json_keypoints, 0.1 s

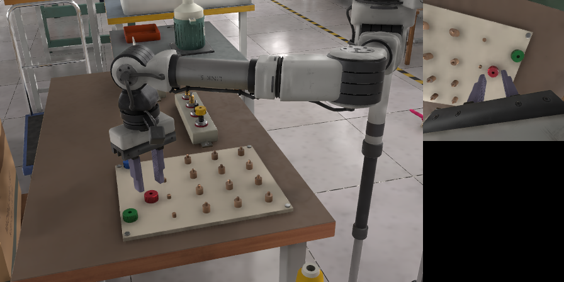R 800 146 46, -1 0 -100, 91 41 -1, 34. Base. Camera 862 936 527, -21 -86 -46, -97 25 -4
{"arm": {"points": [800.6, 146.4, 166.1, 775.2, 135.4, 46.2, 824.6, 157.3, 45.9]}, "base": [0.0, 0.0, 0.000]}

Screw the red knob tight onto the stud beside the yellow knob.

{"arm": {"points": [800.2, 145.4, 161.1, 774.8, 134.6, 41.2, 824.2, 156.4, 40.9]}}
